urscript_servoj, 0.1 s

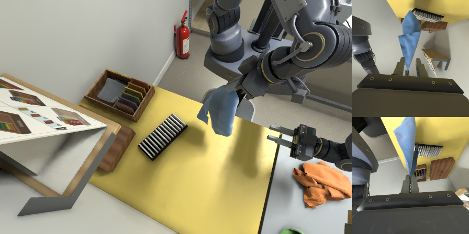R joints -49 38 -15 77 -28 100 -43, 425 -63 396, -7 -49 -87, 99 -14 0, 2. L joints 3 52 -31 103 71 98 18, 428 135 232, 2 -100 -9, 100 2 0, 30. Torso joints 582. Base. Camera 740 -70 801, -36 -21 -91, -43 90 -4
servoj([-0.8531, 0.6717, -0.2591, 1.3385, -0.4807, 1.7395, -0.7475]) # right
rq_move(251) # right
servoj([0.0605, 0.9096, -0.5458, 1.7967, 1.2363, 1.7018, 0.3137]) # left
rq_move(186) # left
set_torso([0.582])
set_base([0.000, 0.000, 0.0000])

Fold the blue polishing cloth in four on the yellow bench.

servoj([-0.8405, 0.6920, -0.2802, 1.3010, -0.4273, 1.7754, -0.6563]) # right
rq_move(255) # right
servoj([0.0629, 0.9162, -0.5383, 1.8096, 1.2556, 1.6911, 0.3041]) # left
set_base([0.000, 0.000, -0.0001])
